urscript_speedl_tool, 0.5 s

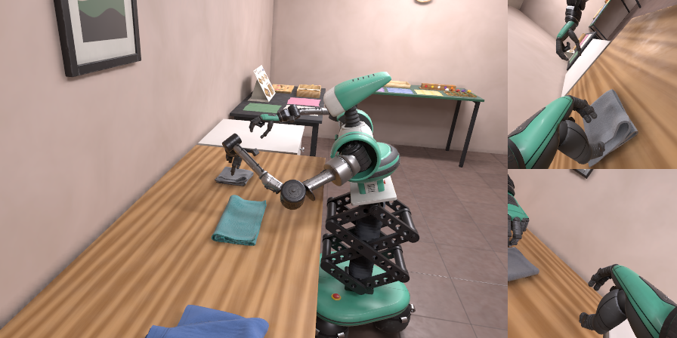R 37 587 1884, -53 85 -6, -84 -53 -9, 50, tips 15 14 124, 23 79 125, 7 79 125, -10 40 66, -22 39 60. L -65 669 1578, -15 97 19, -21 16 -96, 44, tips 15 -17 124, 24 -76 125, 6 -76 125, -10 -40 66, -22 -39 60. Base. Camera 1540, 1 39 92, 100 -3 0

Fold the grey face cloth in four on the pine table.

speedl(in_tool([0.000, 0.000, 0.000, 0.00, 0.00, 0.00]), a=5) # right
rq_move(122) # right
set_thumb([0.000, 0.000, 0.000]) # right
set_index([0.000, 0.000, 0.000]) # right
set_middle([0.000, 0.000, 0.000]) # right
set_ring([0.000, 0.000, 0.000]) # right
set_little([0.000, 0.000, 0.000]) # right
speedl(in_tool([-0.067, 0.016, 0.054, 0.10, 0.03, -0.02]), a=5) # left
rq_move(138) # left
set_thumb([0.000, 0.000, 0.000]) # left
set_index([0.000, 0.000, 0.000]) # left
set_middle([0.000, 0.000, 0.000]) # left
set_ring([0.000, 0.000, 0.000]) # left
set_little([0.000, 0.000, 0.000]) # left
set_base([0.000, 0.000, 0.000])
